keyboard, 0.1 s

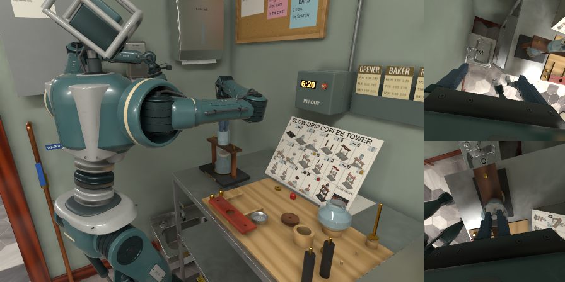R 44 334 1109, -5 99 10, 87 -1 49, 12. L -237 219 1282, 29 95 8, 50 -8 -86, 110. Base. Camera 566, -1 33 94, 100 2 0

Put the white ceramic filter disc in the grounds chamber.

R> f3 x12
